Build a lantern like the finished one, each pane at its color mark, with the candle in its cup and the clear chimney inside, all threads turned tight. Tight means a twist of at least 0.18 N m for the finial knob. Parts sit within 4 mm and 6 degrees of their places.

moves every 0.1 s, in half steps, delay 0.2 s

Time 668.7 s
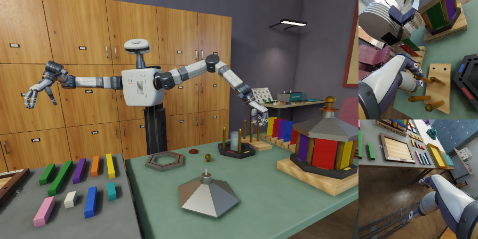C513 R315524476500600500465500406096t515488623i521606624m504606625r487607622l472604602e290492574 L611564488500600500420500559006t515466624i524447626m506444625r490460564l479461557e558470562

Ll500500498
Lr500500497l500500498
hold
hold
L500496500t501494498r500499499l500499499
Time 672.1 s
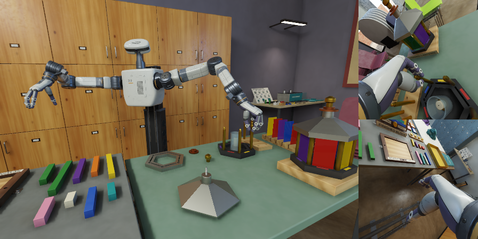C513 R315524476500600500465500406096t515488623i521606624m504606625r487607622l472604602e290492574 L587562453502600501420501559005t515466624i524448625m506444625r490457556l478458551e559477542

hold
hold
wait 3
L500500500t500496499i499502500m500502499
Lt500501500i500501500m500501500
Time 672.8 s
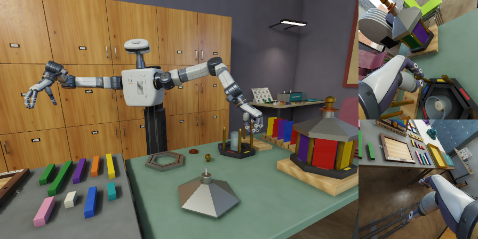C513 R315524476500600500465500406096t515488623i521606624m504606625r487607622l472604602e290492574 L588563453502600501420501559005t515466624i524448625m506444625r490457556l478458551e559477542

Lt500502500i500498500m500498500
Lt500504500i500496500m500496500
Lt500510500i501482501m500488500r500501502l500501501
Li500485500m500488500r500502504l501503503
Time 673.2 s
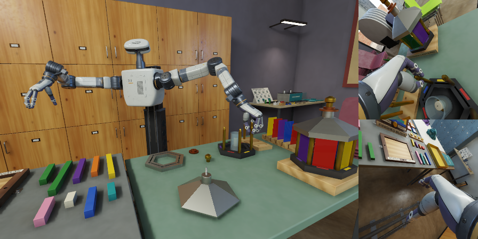C513 R315524476500600500465500406096t515488623i521606624m504606625r487607622l472604602e290492574 L588563453502600501420501559010t515469624i524446625m506442625r490457556l478458551e559477542

Lt500504500m500492500r500501503l500501504
Lr500501506l500501503
Lr500501505l500499504
Lr500501505l501501504
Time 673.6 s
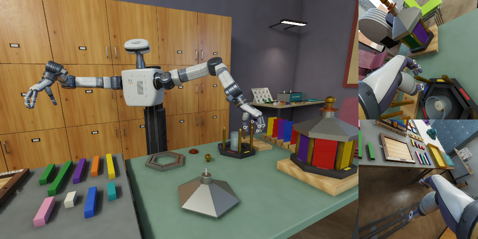C513 R315524476500600500465500406096t515488623i521606624m504606625r487607622l472604602e290492574 L588563453502600501420501559030t515476624i524431625m506431625r490459561l478460555e559477542

Lr500500502l501501504
Lr500500502
Lr500500501
hold
L500486500
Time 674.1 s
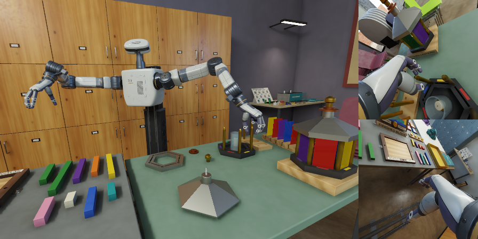C513 R315524476500600500465500406096t515488623i521606624m504606625r487607622l472604602e290492574 L588563453502600501420501559030t515475624i524431625m506431625r490460566l479461559e559477542

L500458500
L501428504e500482527
L504408510500498500500
L512418532500492500500
L524450562501484501500
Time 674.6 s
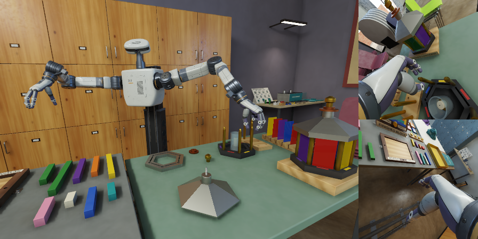C513 R315524476500600500465500406096t515488623i521606624m504606625r487607622l472604602e290492574 L588554454502600501420501559030t515475624i524431625m506431625r490460566l479461559e559474546

L534484585500478503500
L540504598499476501500
L540516598499476501500
L539524597499476501500
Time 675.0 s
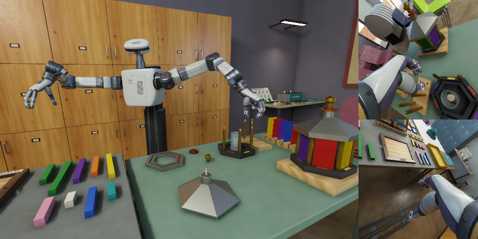C513 R315524476500600500465500406096t515488623i521606624m504606625r487607622l472604602e290492574 L592545466501600501413501550030t515475624i524431625m506431625r490460566l479461559e557466556

L529532574499480501500
L516540542
L506538516
L501522501
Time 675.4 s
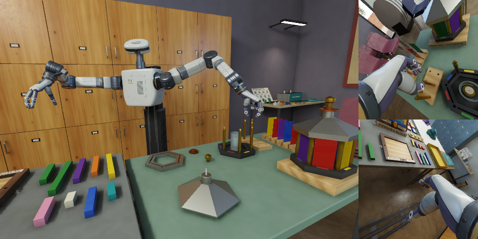C513 R315523476500600500465500406096t515488623i521606624m504606625r487607622l472604602e290492574 L599550483500600499407501537030t515475624i524431625m506431625r490460566l479461559e556463563

hold
L500500500
hold
hold
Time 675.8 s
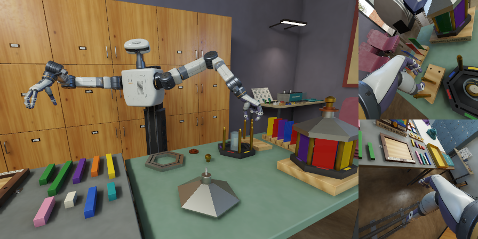C513 R315524476500600500465500406096t515488623i521606624m504606625r487607622l472604602e290492574 L599554484500600500407500537030t515475624i524431625m506431625r490460566l479461559e556464562

hold
hold
hold
L500512500500498500500t500496500i500505500m500505500
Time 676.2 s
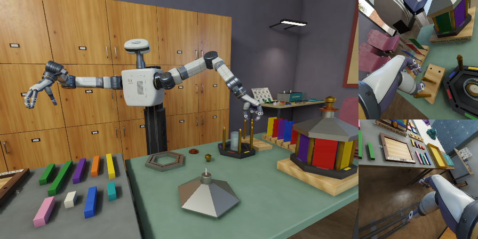C513 R315524476500600500465500406096t515488623i521606624m504606625r487607622l472604602e290492574 L599554484500600500407501537030t515475624i524431625m506431625r490460566l479461559e556464562

L500526500
L500538500t500496500i500506500m500505500
L500540500501500501500t500496500i500506500m500505500
L500536500i500506500m500505500
